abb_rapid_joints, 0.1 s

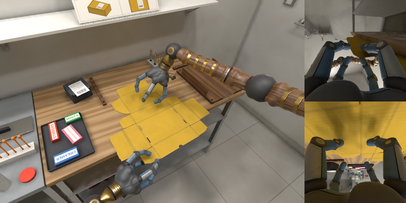R joints 13 66 -59 47 79 -79 -107, 894 -5 921, 3 50 -86, -67 65 36, 100, tips 0 -60 179, 60 0 179, 0 60 179, -60 0 179. L joints 103 26 -104 101 104 -72 -128, 567 149 856, 26 -95 -16, 65 29 -70, 48, tips 0 34 179, 34 0 179, 0 -34 179, -33 0 179. Torso joints 344. Base. Camera 263 338 1607, 60 -36 -72, -49 -87 3
T_ROB_R: MoveAbsJ [13.1,66.5,-59.2,47.4,78.6,-79.4,-107.1], vmax, fine, tool0;
T_ROB_R: g_MoveTo 99.6;
T_ROB_R: Set_thumb [0.0,-59.6,178.9];
T_ROB_R: Set_index [59.5,0.0,179.1];
T_ROB_R: Set_middle [0.0,59.6,179.0];
T_ROB_R: Set_ring [-59.6,0.0,179.0];
T_ROB_L: MoveAbsJ [103.5,25.7,-104.4,101.0,103.9,-71.6,-127.9], vmax, fine, tool0;
T_ROB_L: g_MoveTo 48.0;
T_ROB_L: Set_thumb [0.0,33.9,178.7];
T_ROB_L: Set_index [33.8,-0.3,179.3];
T_ROB_L: Set_middle [0.0,-33.7,179.0];
T_ROB_L: Set_ring [-33.4,0.0,178.7];
Set_torso [344.5];
Set_base [0.0,0.0,0.0];

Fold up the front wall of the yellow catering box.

T_ROB_R: MoveAbsJ [13.1,66.4,-59.2,47.2,78.5,-79.3,-107.4], vmax, fine, tool0;
T_ROB_R: g_MoveTo 99.5;
T_ROB_R: Set_thumb [0.0,-59.7,178.9];
T_ROB_R: Set_index [59.9,0.1,179.2];
T_ROB_R: Set_ring [-59.7,0.0,179.0];
T_ROB_L: MoveAbsJ [103.5,25.6,-104.5,100.9,103.8,-71.5,-127.9], vmax, fine, tool0;
T_ROB_L: g_MoveTo 48.2;
T_ROB_L: Set_thumb [0.0,33.8,179.5];
T_ROB_L: Set_index [33.7,-0.3,179.4];
T_ROB_L: Set_middle [0.0,-33.7,179.2];
T_ROB_L: Set_ring [-34.0,0.0,179.5];
